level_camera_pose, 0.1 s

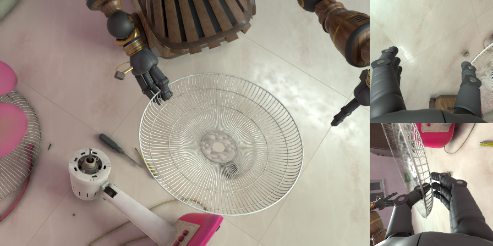R -30 1412 583, 53 44 -73, -47 86 19, 0, tips 0 -10 144, 23 7 147, 0 7 147, -23 8 146. L 502 1326 499, 3 98 -18, -94 -4 -34, 126, tips 0 76 145, 23 -74 147, 0 -74 147, -23 -74 147. Camera 1709, 2 94 33, 100 -2 0
R492853396553544427453586519000t500500500i500500500m500500500r500500500 L626832375503598482406496466126t500500500i500500500m500500500r500500500

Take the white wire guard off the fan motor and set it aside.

R502852393562547437449585512000t500526484i500483492m500483492r500482492
